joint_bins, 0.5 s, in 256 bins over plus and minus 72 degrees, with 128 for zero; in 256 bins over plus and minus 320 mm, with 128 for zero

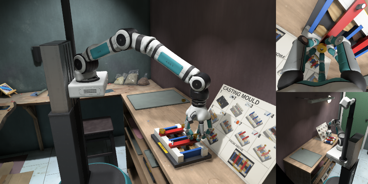R joints 39 60 60 0 60 -128, 601 -442 86, 0 0 -100, 3 100 0, 38, tips 0 -27 146, 26 -9 146, 16 22 146, -16 22 146, -26 -8 147. Torso joints 713. Base. Camera 295 -1234 584, 6 94 -33, 100 -7 -3

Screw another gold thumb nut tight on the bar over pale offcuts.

128 128 127 127 129 72 48 128 130 128 126 129 128 127 126 128 129 126 128 130 129 128 128 128 128 128
